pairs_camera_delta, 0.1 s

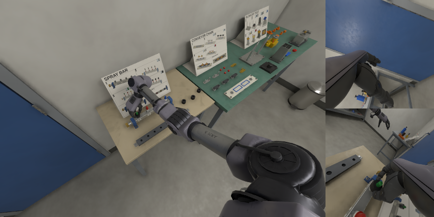R -166 35 840, 1 55 83, -70 60 -39, 16, tips 14 24 125, 22 66 125, 5 43 74, -11 40 66, -27 38 60. L -500 541 511, -66 56 50, 66 75 3, 96, tips 15 12 123, 26 -105 124, 5 -106 125, -16 -106 122, -40 -102 103. Base. Head -53 56. Camera 1655, 0 -56 -83

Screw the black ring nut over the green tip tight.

R: position x=+1 y=+0 z=+1 rotation rx=+0.0 ry=+12.5 rz=+18.9 grip=-16 thumb thumb_x=+3 thumb_y=+22 thumb_z=-7 index index_x=-1 index_y=-18 index_z=-7 middle middle_x=+0 middle_y=+0 middle_z=-2 ring ring_x=+0 ring_y=+0 ring_z=-2 little little_x=+0 little_y=+0 little_z=-2 | L: position x=+0 y=+0 z=+0 rotation rx=+0.0 ry=+0.0 rz=+0.0 | base forward=+0 left=+0 turn_left=+0.0
